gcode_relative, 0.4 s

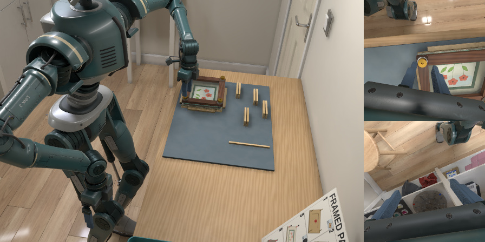R 222 -353 16, 0 -1 -100, 1 100 -1, 110. L 283 305 87, -1 0 -100, 12 99 -1, 33. Base. Camera 702 -1020 1003, -25 75 -61, 94 34 4

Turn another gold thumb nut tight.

T2 G91 G1 X14.1 Y27.8 Z6.6 A0.3 B-0.1 C36.4 S32.7
